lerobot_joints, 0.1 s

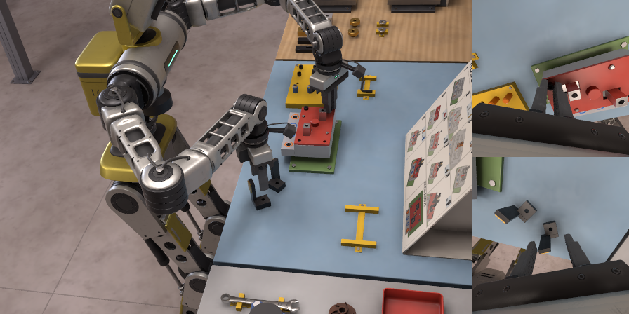R joints 87 56 -88 125 -92 91 39, 355 -196 970, 0 0 -100, 51 -86 0, 50. L joints 95 26 -99 85 -85 84 -152, 492 107 969, 0 1 -100, -50 -86 0, 12. Torso joints 432. Base. Camera 670 -1291 2017, -24 72 -65, 97 22 -12
{"right_j1.pos": 87.1, "right_j2.pos": 55.8, "right_j3.pos": -88.2, "right_j4.pos": 125.0, "right_j5.pos": -91.8, "right_j6.pos": 90.5, "right_j7.pos": 38.8, "right_grip.pos": 46, "left_j1.pos": 95.1, "left_j2.pos": 26.5, "left_j3.pos": -98.9, "left_j4.pos": 85.0, "left_j5.pos": -84.8, "left_j6.pos": 84.3, "left_j7.pos": -152.2, "left_grip.pos": 11, "t1.pos": 431.9, "forward.pos": 0.0, "left.pos": 0.0, "turn_left.pos": 0.0}

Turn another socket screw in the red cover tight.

{"right_j1.pos": 87.0, "right_j2.pos": 55.8, "right_j3.pos": -88.2, "right_j4.pos": 125.0, "right_j5.pos": -91.8, "right_j6.pos": 90.5, "right_j7.pos": 38.7, "right_grip.pos": 46, "left_j1.pos": 94.8, "left_j2.pos": 26.4, "left_j3.pos": -98.5, "left_j4.pos": 85.0, "left_j5.pos": -85.3, "left_j6.pos": 84.5, "left_j7.pos": -163.9, "left_grip.pos": 20, "t1.pos": 432.3, "forward.pos": 0.0, "left.pos": 0.0, "turn_left.pos": 0.0}
